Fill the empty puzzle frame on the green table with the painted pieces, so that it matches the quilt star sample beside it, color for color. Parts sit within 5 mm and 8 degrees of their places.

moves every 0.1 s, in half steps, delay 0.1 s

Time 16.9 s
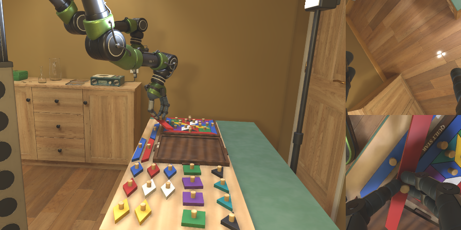C515 R491583562513598517568479571003t500489645i512505646m488512647e445508497 L463543665534588534438548438126t500575645i512426647m488426647e394488596

R580498440485420500500
R580498441480420508500
R582498441483420507500
R581500439490420503500
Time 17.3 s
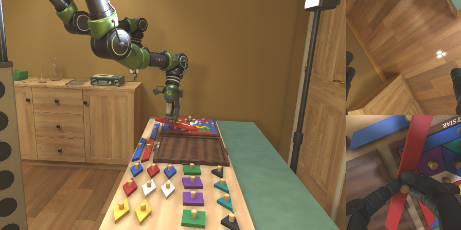C515 R505583551503599513526486596003t500489645i512505646m488512647e449507497 L463543665534588534438548438126t500575645i512426647m488426647e394488596

R574506441496426499500
R564514449499436496500
R547520462499452496500
R532524475499468498500
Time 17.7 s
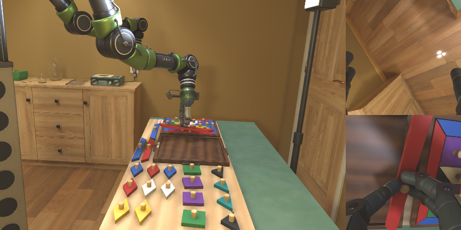C515 R517585541497599511483489598003t500489645i512505646m488512647e453506496 L463543665534588534438548438126t500575645i512426647m488426647e394488596

R517524488499482498500
R507522496
R499514498
R497506499
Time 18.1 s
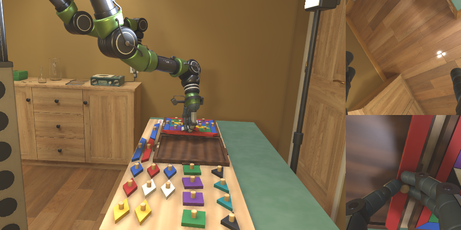C515 R521590539497599510472489595003t500489645i512505646m488512647e455505496 L463543665534588534438548438126t500575645i512426647m488426647e394488596

hold
hold
hold
hold
hold
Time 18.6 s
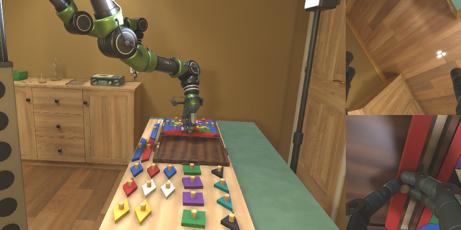C515 R520590539497599510472489595003t500489645i512505646m488512647e455505496 L463543665534588534438548438126t500575645i512426647m488426647e394488596

R500498500
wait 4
R499500498502498499500
R499502498
R499506498
R499508498
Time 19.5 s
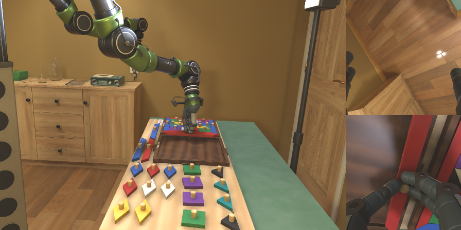C515 R521590539497599511471489595003t500489645i512505646m488512647e455505496 L463543665534588534438548438126t500575645i512426647m488426647e394488596

R499510498
R497510499
R497510499
R498510501
